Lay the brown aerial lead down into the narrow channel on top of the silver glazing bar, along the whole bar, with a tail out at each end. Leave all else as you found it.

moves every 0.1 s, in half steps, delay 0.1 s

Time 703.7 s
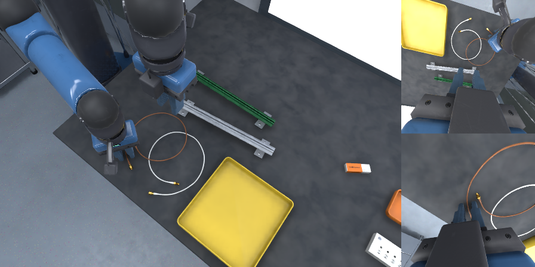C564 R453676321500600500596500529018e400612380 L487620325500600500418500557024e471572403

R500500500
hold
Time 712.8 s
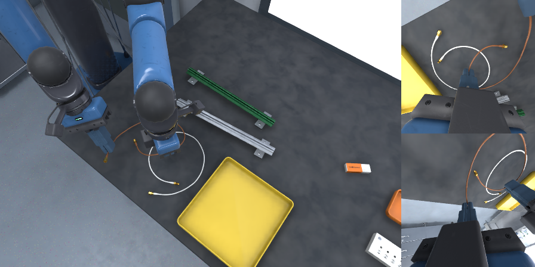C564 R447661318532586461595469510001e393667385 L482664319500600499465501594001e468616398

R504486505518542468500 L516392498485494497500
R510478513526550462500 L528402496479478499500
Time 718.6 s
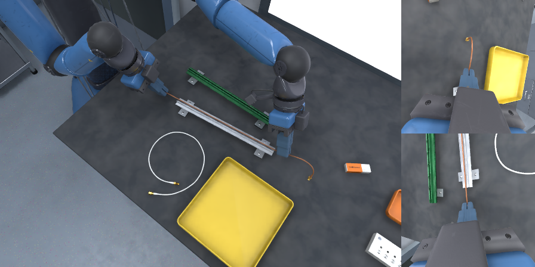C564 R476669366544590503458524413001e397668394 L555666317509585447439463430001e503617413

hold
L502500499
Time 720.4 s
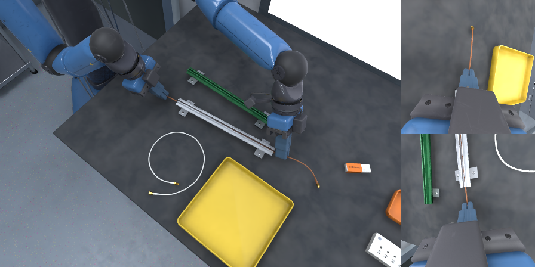C564 R476673366544590503457524413001e395668396 L555670318509584447439463430001e503617413

L500500500500500500500
hold
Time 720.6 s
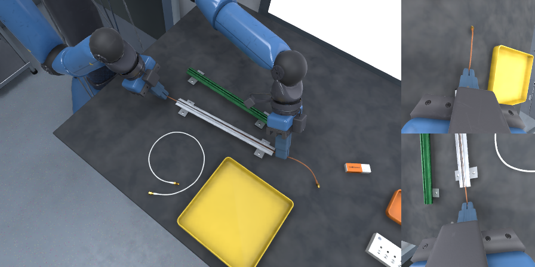C564 R476673366544590503457524413005e394668396 L555670318509584447439463430001e503618414

L500500500
hold
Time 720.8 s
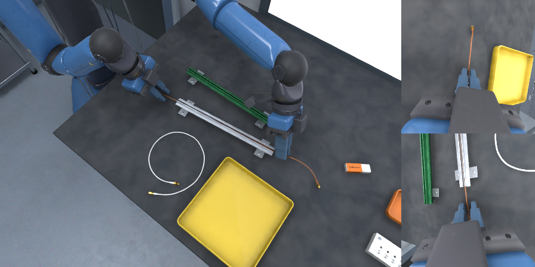C564 R476673366544590503457524413015e394668396 L555670318509584447439463430014e503617413

R500498500
R499488498499500498500 L500488503
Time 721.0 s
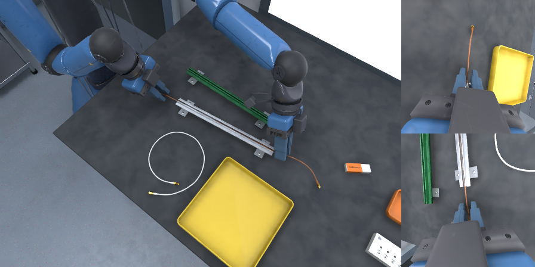C564 R476673366544590503457524413015e394668396 L555670318509584447439463430015e503617413

R495472496498500494500 L498472507
R487456490494502489500 L490456513
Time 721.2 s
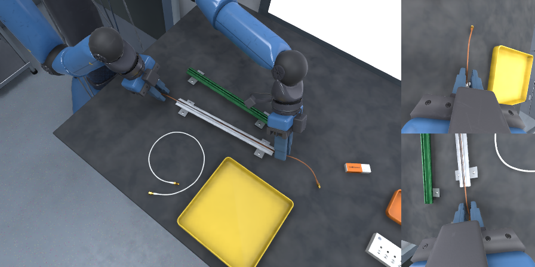C564 R476672366545589502457523413015e395668396 L555669318509584447439463430015e503618414

R481444479489502483500 L482440519
R474444469490502480500 L475436524
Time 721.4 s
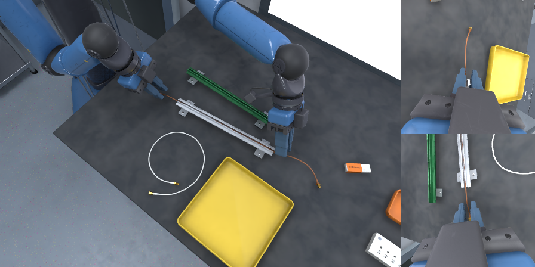C564 R474667365548588500458523412015e394668395 L554665319509584447439463430015e502621415

R469452463491502482500 L471442528
R470464465492502486500 L471452525
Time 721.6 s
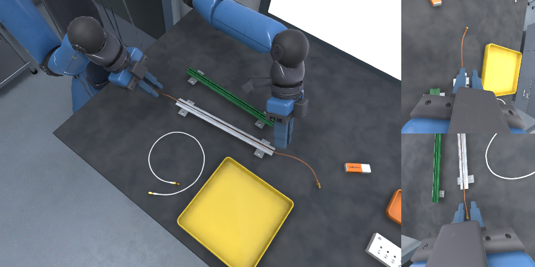C564 R473662362553585497459523412015e393669395 L553659321509584447439463430015e500625416

R477474470494502492500 L476464518
R485484481 L484480512
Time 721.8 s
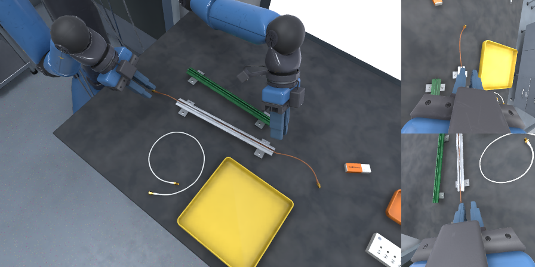C564 R469657358559581494460523411015e391669394 L549653324509584447439463430015e499628418

L494492505
hold
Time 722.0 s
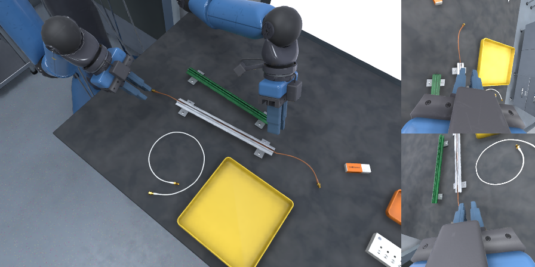C564 R466655355561579492460522411015e391669393 L547649326509584447439463430015e498629418

R500500500
hold
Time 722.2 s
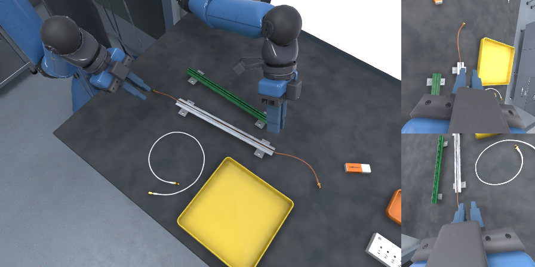C564 R466655355560579492460522411015e391669393 L547649326509584447439463430015e498629418

hold
hold
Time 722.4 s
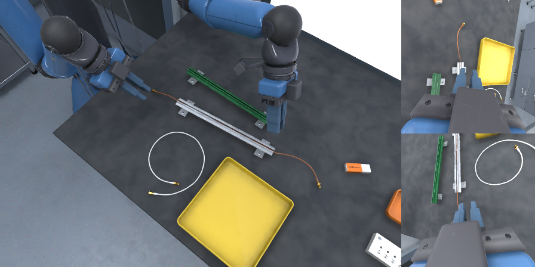C564 R466655355560579492460522411015e391669393 L547649326509584447439463430015e498629418

hold
hold
